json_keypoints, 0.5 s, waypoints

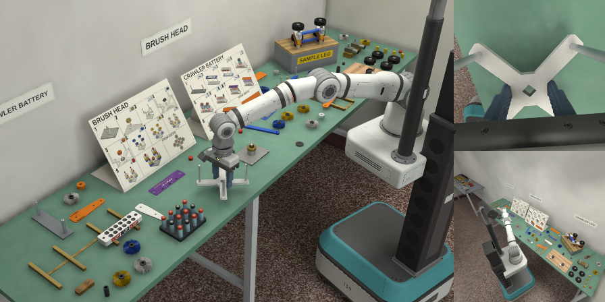R 219 736 44, 0 0 -100, 98 20 0, 51. Base. Camera -1015 1604 1239, 66 -48 -58, -58 -81 0
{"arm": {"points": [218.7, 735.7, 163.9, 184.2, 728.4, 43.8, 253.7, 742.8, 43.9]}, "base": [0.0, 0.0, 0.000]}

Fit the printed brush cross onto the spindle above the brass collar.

{"arm": {"points": [234.6, 706.0, 265.7, 202.5, 701.5, 145.6, 267.1, 710.7, 145.7]}}
